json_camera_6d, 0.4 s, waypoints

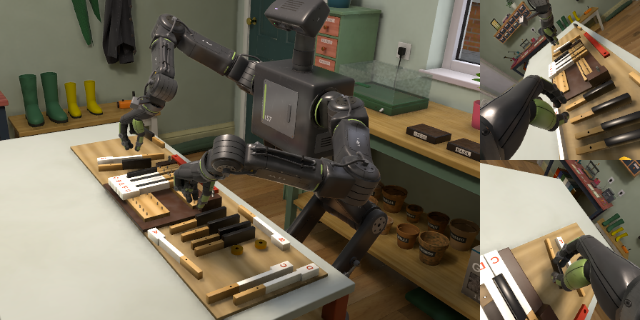R -324 -43 1506, -5 92 38, -87 -23 43, 16, tips 15 31 124, 24 62 126, 6 62 125, -10 40 67, -21 39 60. L -104 94 1174, -15 83 53, 61 50 -61, 15, tips 15 -31 124, 24 -62 125, 7 -62 126, -10 -40 66, -21 -39 60. Base. Camera 675, 4 -92 -40
{"right": {"position": [-0.324, -0.043, 1.506], "rotation": [-0.485, 0.307, -0.819, -0.873, -0.227, 0.432], "gripper": 0.016, "thumb": [0.015, 0.031, 0.124], "index": [0.024, 0.062, 0.126], "middle": [0.006, 0.062, 0.125], "ring": [-0.010, 0.040, 0.067], "little": [-0.021, 0.039, 0.060]}, "left": {"position": [-0.104, 0.094, 1.174], "rotation": [0.779, -0.235, 0.581, 0.610, 0.501, -0.614], "gripper": 0.015, "thumb": [0.015, -0.031, 0.124], "index": [0.024, -0.062, 0.125], "middle": [0.007, -0.062, 0.126], "ring": [-0.010, -0.040, 0.066], "little": [-0.021, -0.039, 0.060]}, "base": [0.000, 0.000, 0.000]}

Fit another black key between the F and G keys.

{"right": {"position": [-0.344, -0.052, 1.540], "rotation": [-0.900, 0.144, -0.412, -0.435, -0.376, 0.818], "gripper": 0.016, "thumb": [0.015, 0.032, 0.124], "index": [0.023, 0.061, 0.125], "middle": [0.006, 0.062, 0.125], "ring": [-0.010, 0.040, 0.067], "little": [-0.021, 0.039, 0.060]}, "left": {"position": [-0.104, 0.095, 1.175], "rotation": [0.779, -0.236, 0.581, 0.610, 0.500, -0.615], "gripper": 0.015, "thumb": [0.016, -0.031, 0.124], "index": [0.024, -0.062, 0.126], "middle": [0.007, -0.062, 0.126], "ring": [-0.010, -0.040, 0.066], "little": [-0.021, -0.039, 0.060]}, "base": [0.000, 0.000, 0.000]}
